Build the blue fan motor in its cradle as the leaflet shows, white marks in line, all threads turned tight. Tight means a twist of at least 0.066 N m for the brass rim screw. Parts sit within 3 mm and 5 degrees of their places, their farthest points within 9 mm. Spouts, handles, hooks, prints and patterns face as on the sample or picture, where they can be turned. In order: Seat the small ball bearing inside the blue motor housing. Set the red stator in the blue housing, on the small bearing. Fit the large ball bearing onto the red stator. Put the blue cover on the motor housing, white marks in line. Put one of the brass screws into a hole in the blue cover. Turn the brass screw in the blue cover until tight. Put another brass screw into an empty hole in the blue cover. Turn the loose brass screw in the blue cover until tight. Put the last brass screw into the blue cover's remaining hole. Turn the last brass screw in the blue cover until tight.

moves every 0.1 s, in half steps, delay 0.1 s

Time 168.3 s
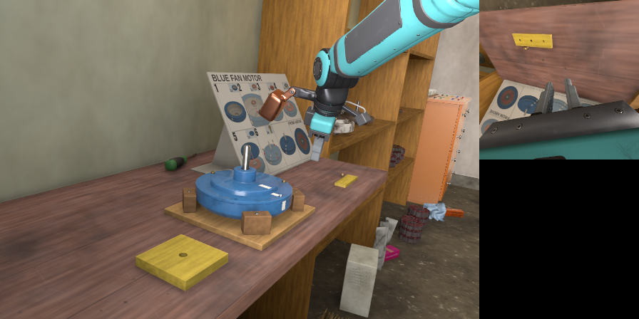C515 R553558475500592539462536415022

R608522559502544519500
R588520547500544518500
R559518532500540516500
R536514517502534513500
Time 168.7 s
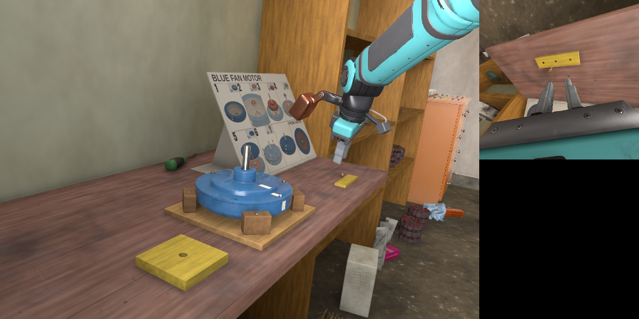C515 R570561485500592539441532426022

R516508508502524509500
hold
hold
hold
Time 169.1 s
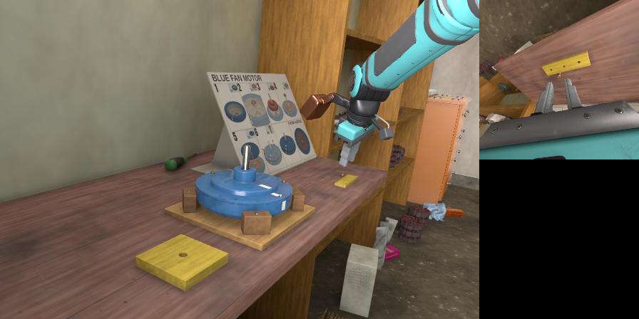C515 R574563487501592539429528435022

hold
hold
R501502501492500500500
R501508504482500501500
R501516510470500501500
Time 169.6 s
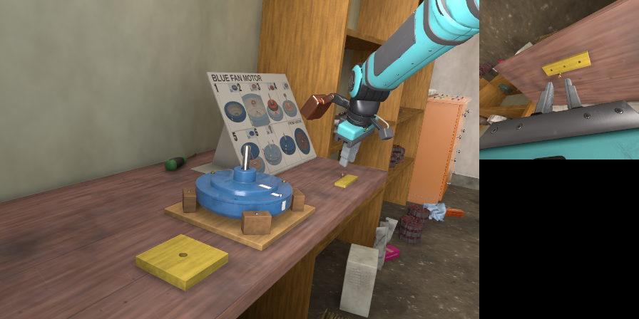C515 R574564487501593538428527436022

R500522511460500502500
R500526514453498501500
R500526514453498501500
R500526511459500501500
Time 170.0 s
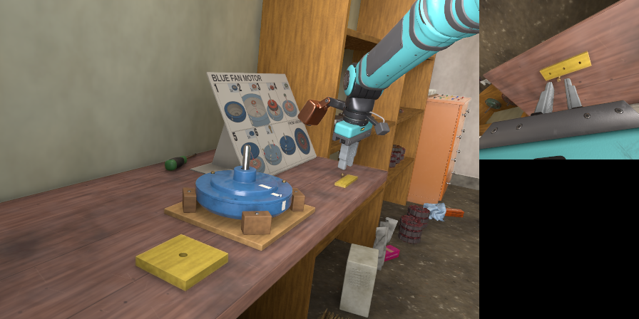C515 R574568489500598518428513432022

R500526508467500501500
R499526504479500501500
R499524501489500500500
R500516500
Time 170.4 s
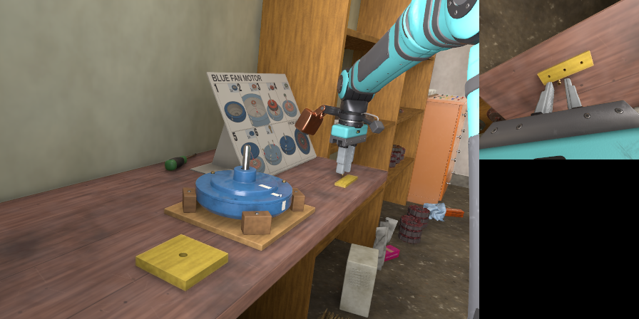C515 R574572491500600501428501430022

hold
hold
hold
hold
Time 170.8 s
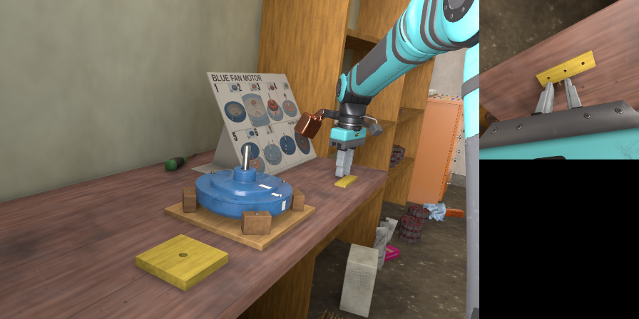C515 R574574491500600500428500430022

R500498497500500500478
hold
hold
hold
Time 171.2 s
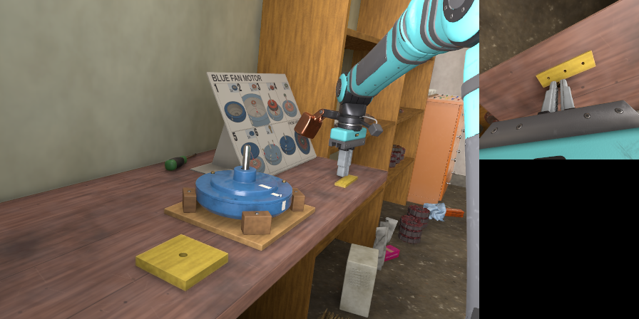C515 R574574491500600500428500430007

R501496499
R501486499
R500476497500496500500
R497470492500484500500
R491468486500468500500
R482470473500458500500
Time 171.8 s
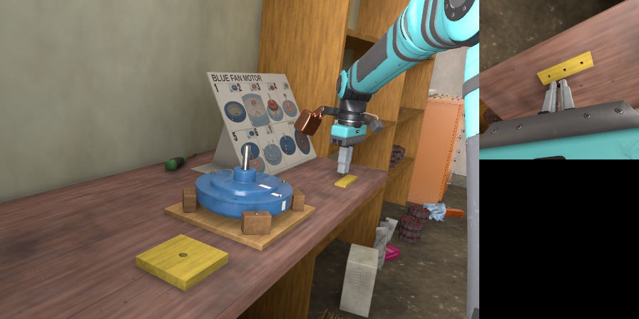C515 R574571491500600500431500428007

R471470462500452500500
R458468444500450500500
R445464429500450500500
R433462412500450500500
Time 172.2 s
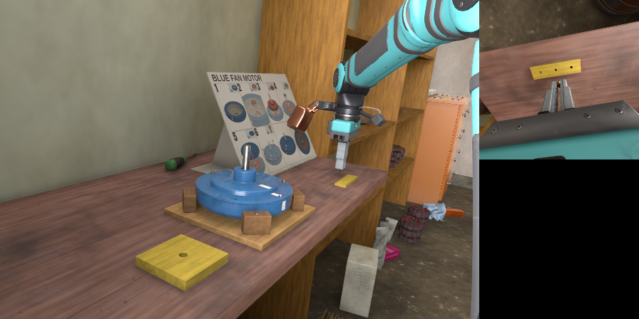C515 R570568486500600500448500414007

R424462400500450500500
R416462390500452500500
R411462385500456500500
R409464382499458502500
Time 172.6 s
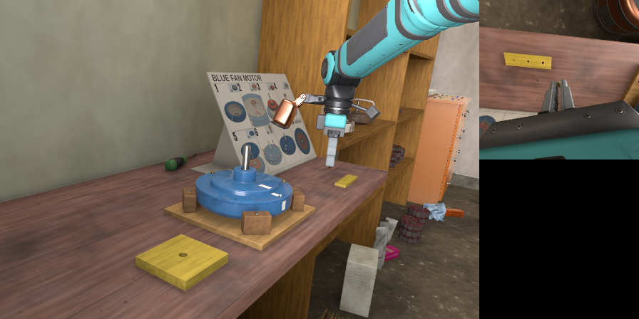C515 R559562473501600501473501404007

R409464383498462502500
R410466383498464502500
R409466385500464500500
R409468385500462500500
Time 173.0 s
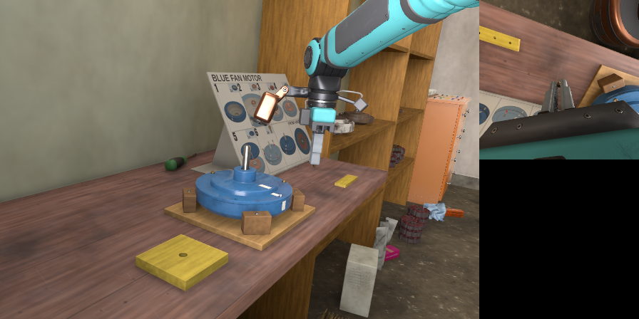C515 R544557453500600500497500400007

R411470385500462500500
R411470384498460502500
R409472381498460502500
R408472381498458502500
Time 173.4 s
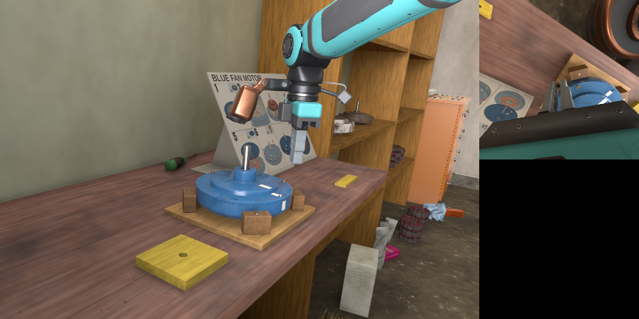C515 R530552436501600501517501402007

R406476381500456502500
R411480383499454502500
R415486388499452502500
R422492400500450500500
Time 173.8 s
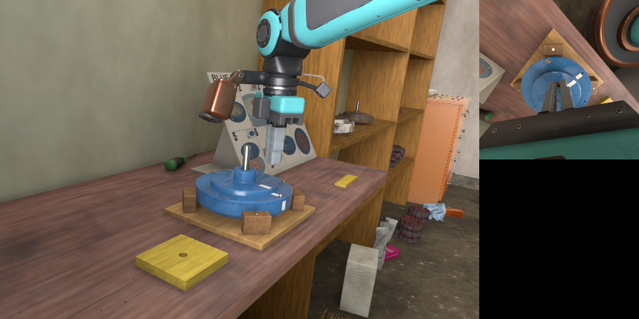C515 R517549420500600501537500407007

R430498409498450499500
R439504425498450499500
R449510436499450502500
R460518450499448502500
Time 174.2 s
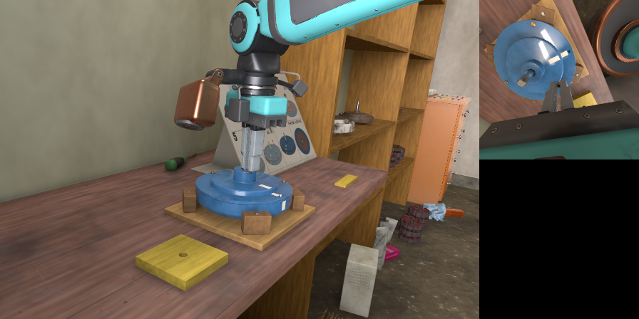C515 R506549405501600501560500420007

R472524462499450502500
R483526475499456501500
R490526485500464500500
R497520492
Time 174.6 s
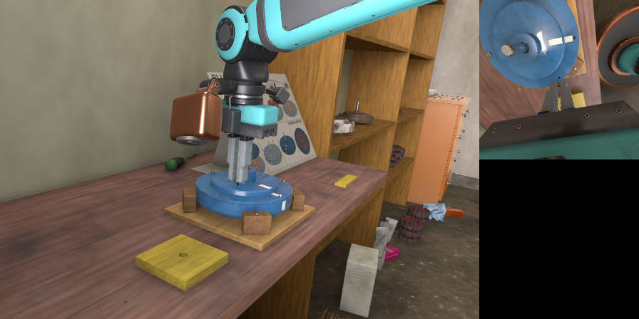C515 R500552399500600500579500439007

R498510497500488500500
hold
hold
R502498499
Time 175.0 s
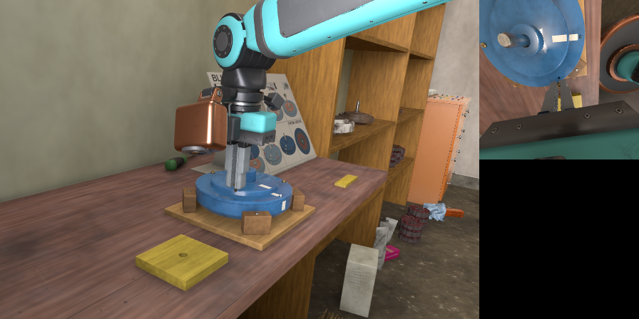C515 R500555398500600500585500447007

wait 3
R502498499
hold
hold
R503500501
R503504501
R503508501
R503512501
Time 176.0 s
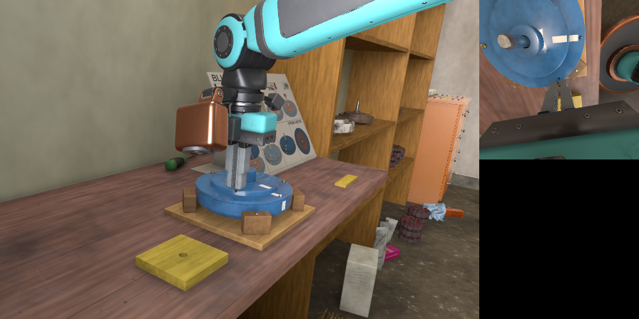C515 R500555398500600500585500447007

R503512501
R503514501
R503514501
R502514499
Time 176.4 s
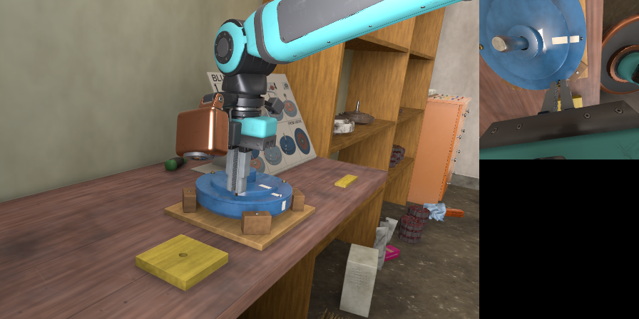C515 R500557399500600500585500447007

R502512499
R502512499
R502510499
hold
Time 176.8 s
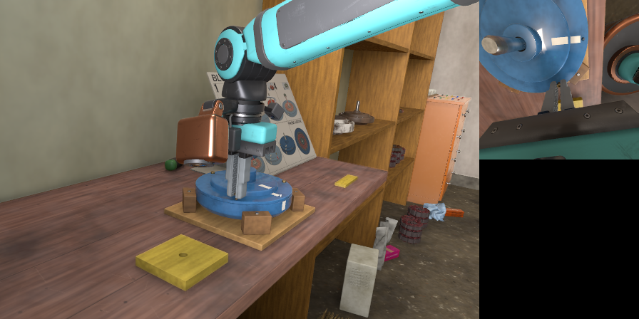C515 R500560399500600500585500447007

hold
R502498499
hold
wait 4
R500498500500534500500
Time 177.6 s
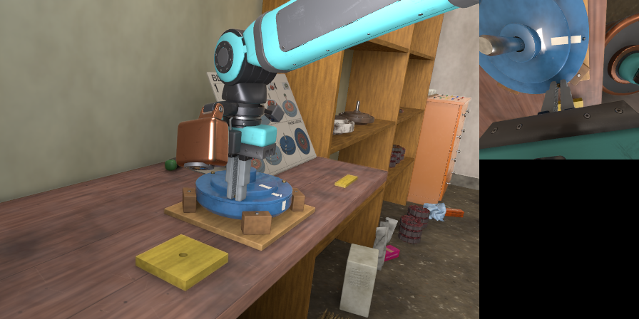C515 R500561399500600500585500447007

R500498500500570500500
R500498500500610500500
R502498499501634502500
R501498499501648501500
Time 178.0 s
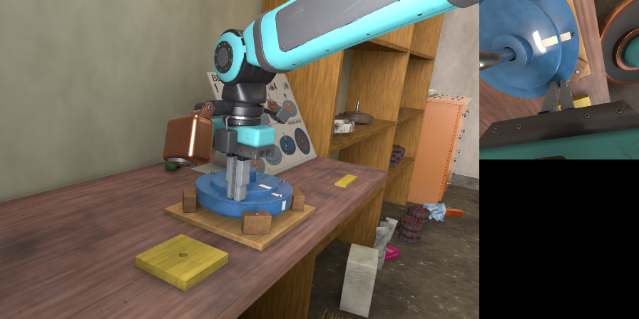C515 R500561399500600500567500426007

R501498498502652501500
R501498498502654501500
R500498498502654500500
R500498498500656500500
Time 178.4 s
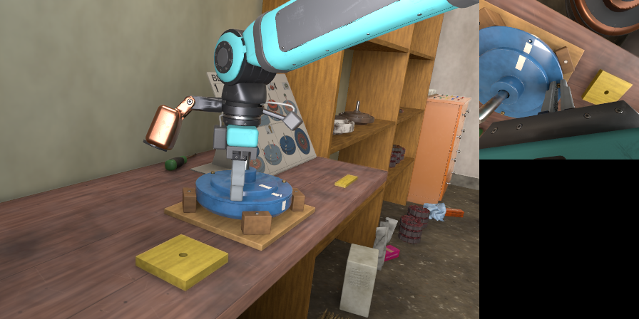C515 R500561399500600500505500400007

R501498498500656500500
R501498497500656500500
R500498497500656500500
R501498498500656500500
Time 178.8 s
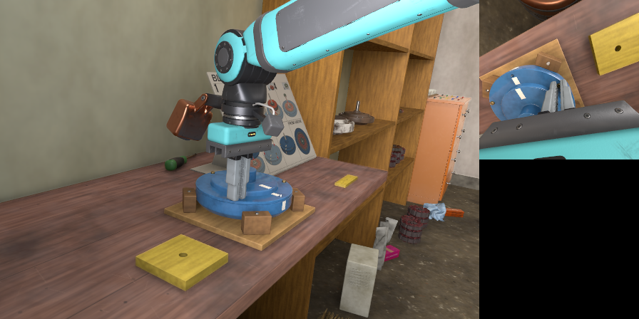C515 R500561399500600500422500437007

R501498498500656500500
R501498498501656498500
R500498498500656498500
R500496498500656500500
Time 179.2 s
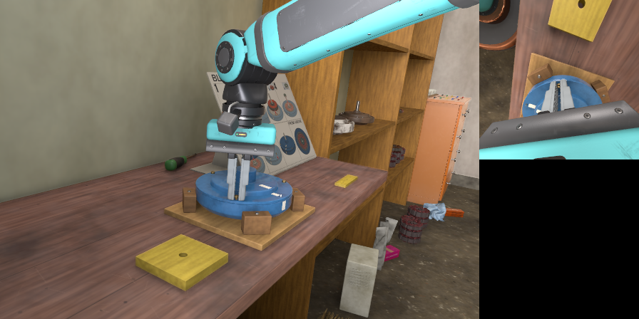C515 R500561399500600500400500504007

R499496498500656500500
R499496498500656500500
R500496497500654500500
R499496497500654500500
